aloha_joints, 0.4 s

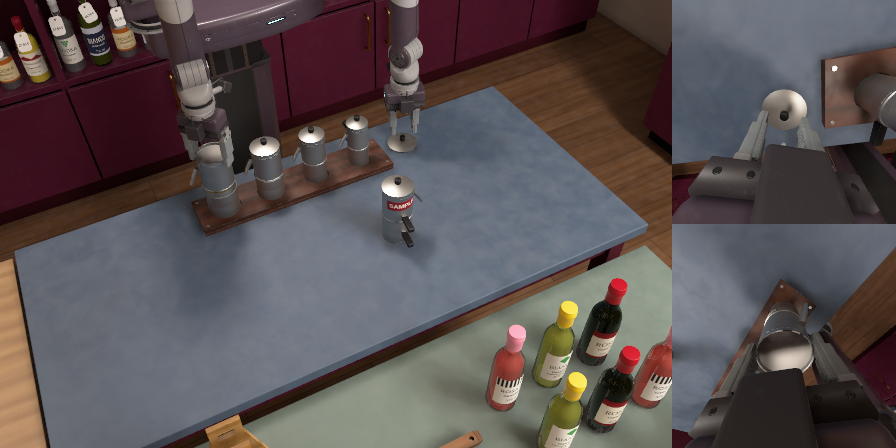R joints -1 48 -3 135 3 -1 42, 350 -186 1003, 0 0 -100, -71 -71 0, 75. L joints 25 38 62 76 3 4 -48, 334 315 879, 0 0 -100, -34 -94 0, 44. Torso joints 883. Base. Camera 1518 -376 1972, -64 26 -73, 43 90 -5
[0.434, 0.660, 1.088, 1.325, 0.058, 0.064, -0.841, 0.47, -0.011, 0.845, -0.045, 2.354, 0.059, -0.015, 0.738, 0.80, 0.883, 0.000, 0.000, 0.000]

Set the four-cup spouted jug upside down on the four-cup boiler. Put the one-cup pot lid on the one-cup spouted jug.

[0.434, 0.660, 1.088, 1.325, 0.058, 0.065, -0.842, 0.47, -0.010, 0.855, -0.034, 2.345, -0.023, -0.029, 0.820, 0.70, 0.883, 0.000, 0.000, 0.000]
